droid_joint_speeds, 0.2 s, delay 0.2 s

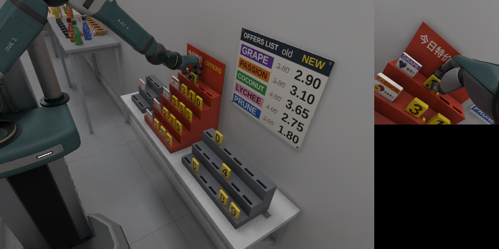R joints -96 39 96 -15 6, -26 701 241, -10 39 -91, -1 92 40, 4, tips 16 36 125, 25 55 126, 6 55 125. Torso joints 665. Base. Camera 759 172 688, -68 43 -60, 52 85 2

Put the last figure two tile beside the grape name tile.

[0.00, -0.09, 0.02, 0.06, 0.00, 0.79, 0.000, -0.038, 0.001, 0.002, 0.050, 0.002, 0.000, 0.043, 0.001, 0.000, 0.000, 0.000, 0.00]
